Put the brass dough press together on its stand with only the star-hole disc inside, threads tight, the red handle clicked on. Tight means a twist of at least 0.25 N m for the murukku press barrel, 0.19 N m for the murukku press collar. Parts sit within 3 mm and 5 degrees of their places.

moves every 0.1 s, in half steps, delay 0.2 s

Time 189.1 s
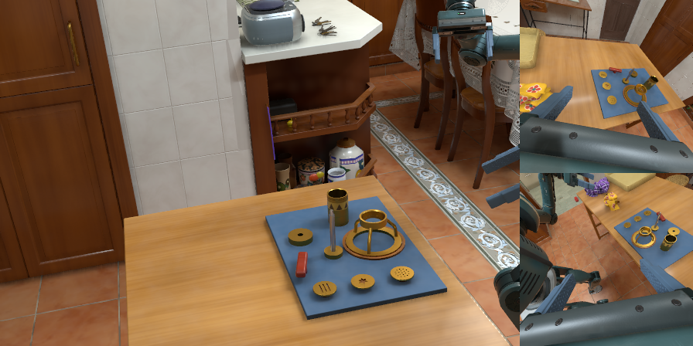C526 R608633653488565425402502518110e641653736 L585652526417552521521495598110e672683498

hold
B504500504
B516501515
B531502529
B545504541
B555505549
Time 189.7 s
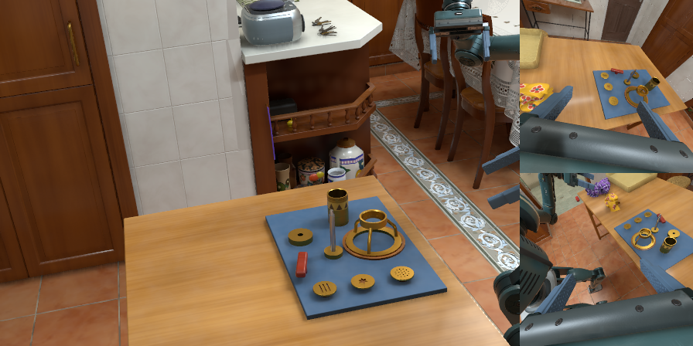C526 R598633648492565425401502513110e629653734 L582651520416552516516495599110e671683497

B559505554
B558505553
B552504548
B542503539
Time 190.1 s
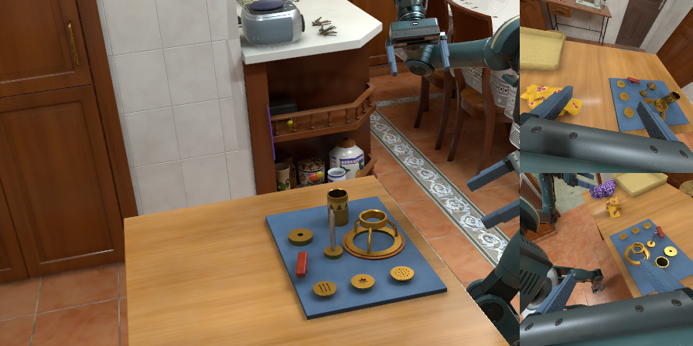C526 R572633634502565424400502499110e588653722 L574652505415552504502495600110e665683495

B528502527
B512501512
hold
hold
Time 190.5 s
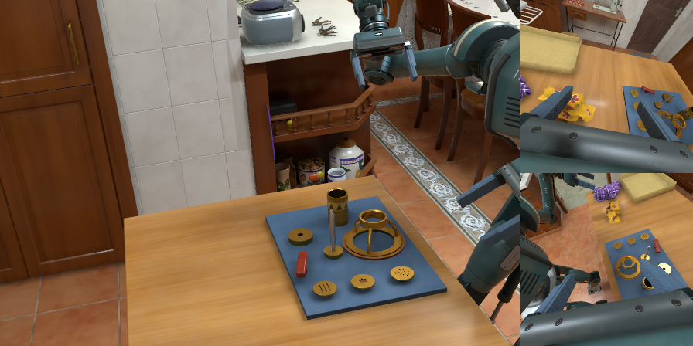C526 R557634624509565425400502490110e566653713 L570652495415552497494495600110e662683493

hold
hold
hold
hold
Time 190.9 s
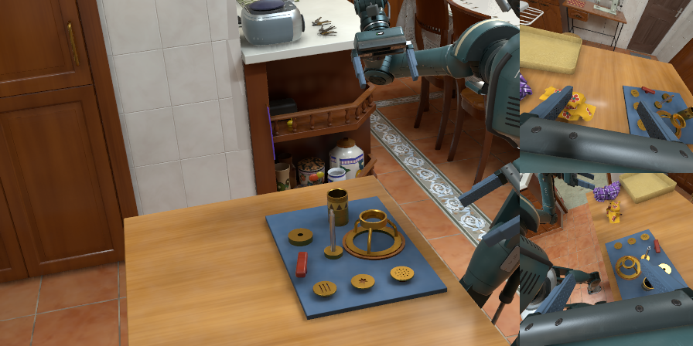C526 R559633624508565425400502491110e567653713 L571652496415552497494495600110e662683493

L489514515499504498460
L475532532499506498500
L463546546498510496500
L456554555498512494500
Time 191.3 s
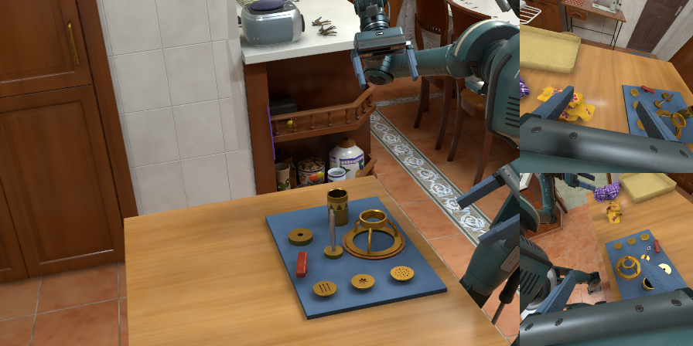C526 R559633624508565425400502491110e567653713 L568655499415553499496496600097e662684493

L450560562498512494500
L448564567498514496500
L448566567498514496500
L447566566498514494500
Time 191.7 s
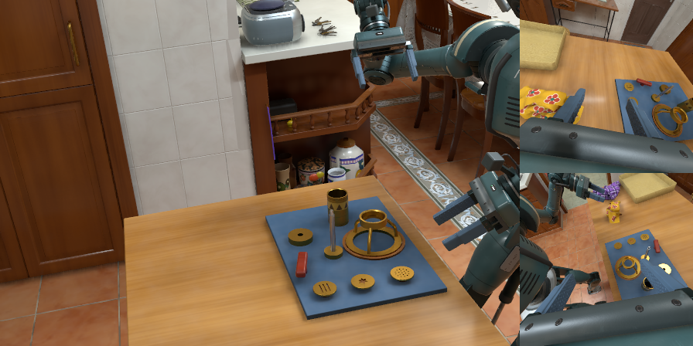C526 R559633624508565425400502491110e567653713 L558667512417556506505497600070e659684493

L447564566498514494500
L447564566498514494500
L447564566498514494500
L446564566498514494500
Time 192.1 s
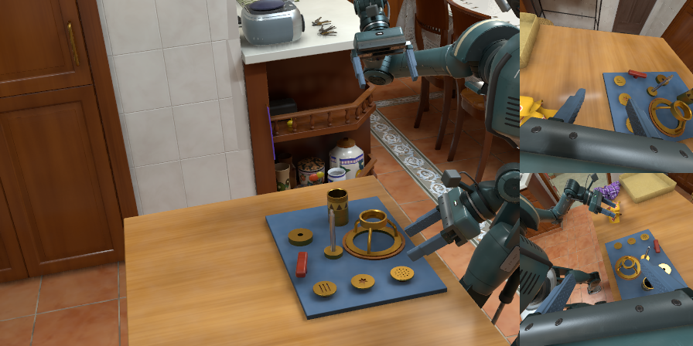C526 R559633624508565425400502491110e567653713 L547681526421559513515499599070e650687494

L446566566498514494500
L447566566500514494500
L451562560498512496500
L459556552498510496500
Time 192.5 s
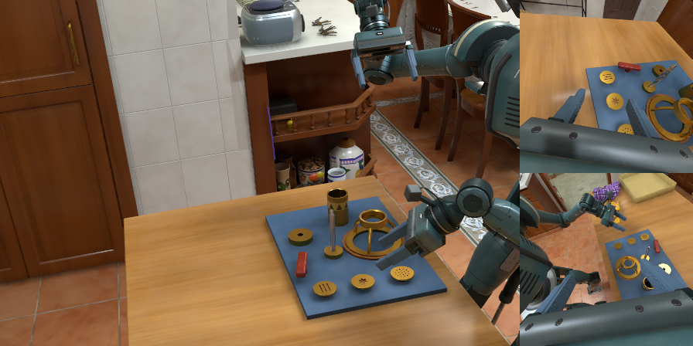C526 R559633624508565425400502491110e567653713 L535696540425563520525500597070e638693501

L474548535498508496500
L487536516
L495522504
L500508500
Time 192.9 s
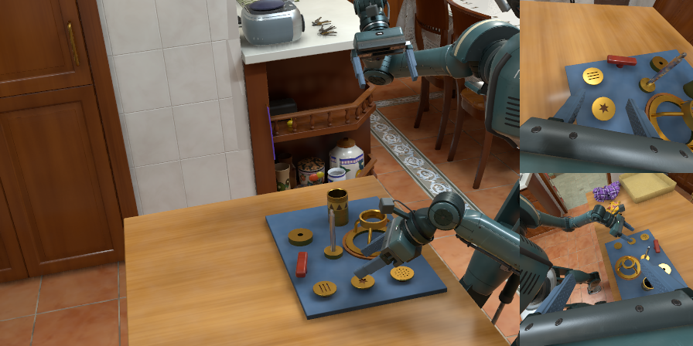C526 R558633624508565425400502491110e567653713 L529706548428565523530500595070e633697507

hold
hold
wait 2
L498518501
L498534501
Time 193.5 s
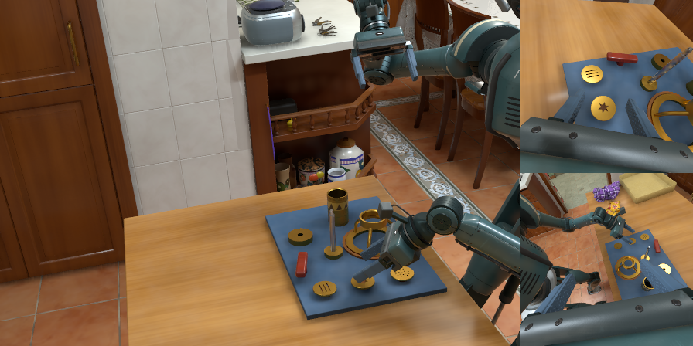C526 R559633624508565425400502491110e567653713 L529707548428565523530500595070e634697507

L499540503
L499534503
L499520503
L500506500
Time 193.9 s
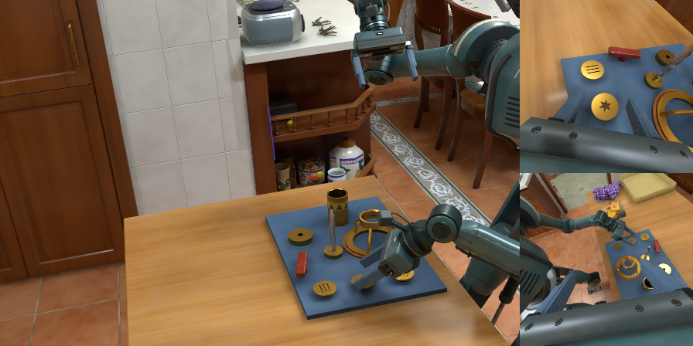C526 R559633624508565425400502491110e567653713 L529713548428565523530500595070e636699509

hold
L500500500500500500473
hold
hold
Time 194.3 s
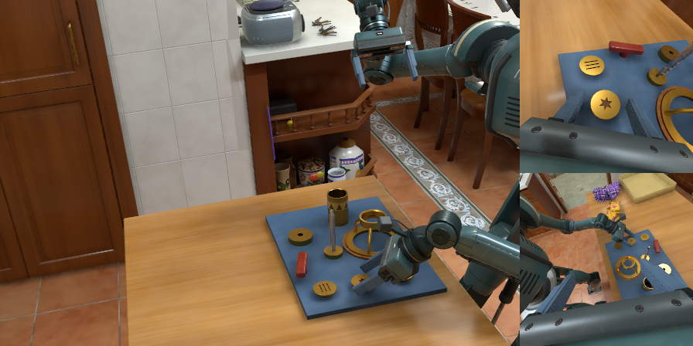C526 R559633624508565425400502491110e567653713 L529715549428565523530500595070e636699509

L500498500
hold
hold
L500500500500500500492
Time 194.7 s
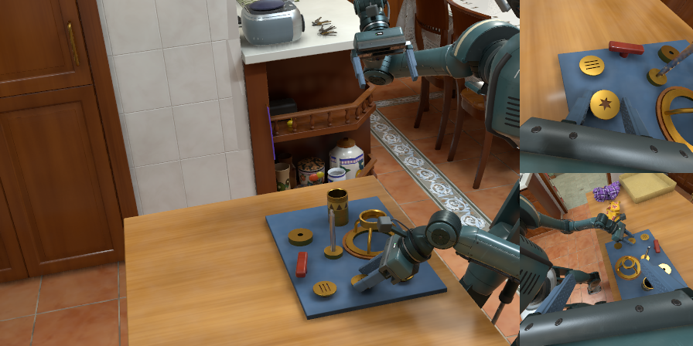C526 R559633624508565425400502491110e567653713 L529715549428565523530500595049e636699509

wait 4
L501474502
L503450507500502500500
L510442535500504500500
L520448568500506500500
L526452587500506500500
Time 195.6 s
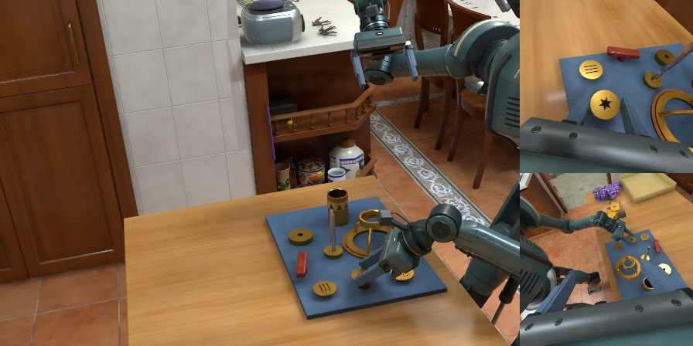C526 R559633624508565425400502491110e567653713 L530707551428565524532500595049e633698509

L527458591500508500500
L526464593500508500500
L527470595500508500500
L525480591502508499500e472518557
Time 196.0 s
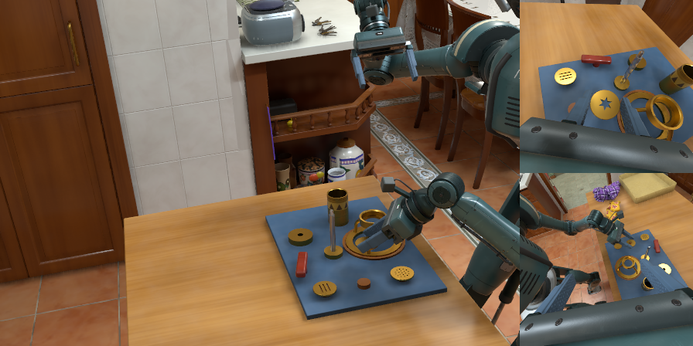C526 R559633624508565425400502491110e567653713 L535699568429565527536500593049e626701517

L523492581502506499500
L517504560500504500500
L512510538500504500500e488494498
L505510517e490490482
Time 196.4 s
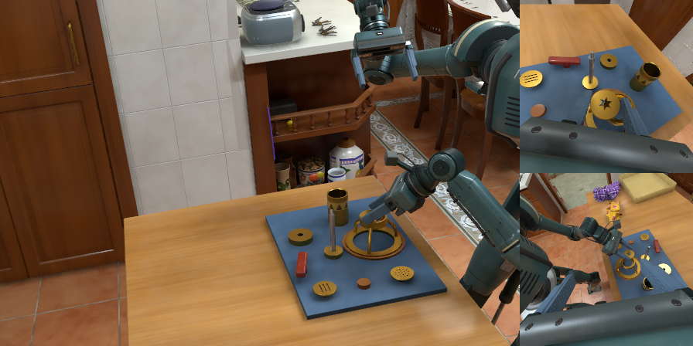C526 R559633624508565425400502491110e567653713 L540695586431565531540500592049e621704527

Le495494487
hold
hold
L500504500e499496492
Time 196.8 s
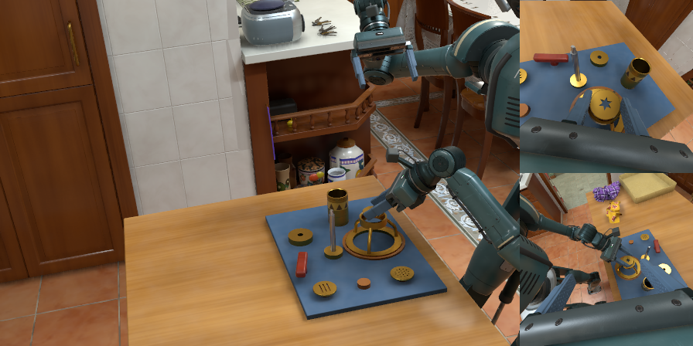C526 R559633624508565425400502491110e567653713 L541697590431565532541500591049e620702525

L499510503e496492486
L499512503e497492484
L501510502e498494486
L500506500e499496492
